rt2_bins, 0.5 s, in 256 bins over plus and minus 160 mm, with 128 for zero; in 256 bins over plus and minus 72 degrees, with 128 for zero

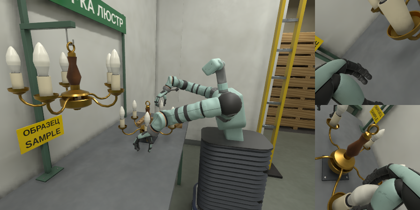R 520 38 213, 0 -1 -100, 75 66 -1, 41, tips 12 13 104, 20 66 105, 6 66 105. L 498 482 86, 0 -1 -100, -100 0 0, 45, tips 12 -10 104, 20 -68 105, 6 -68 105. Base. Camera 248 1170 498, 25 -94 -24, -97 -26 2

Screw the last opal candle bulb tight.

0 128 128 128 128 128 223 128 128 129 128 128 127 128 128 127 128 128 128 128 128 128 128 112 128 128 128 128 128 128 128 128 128 128 128 128
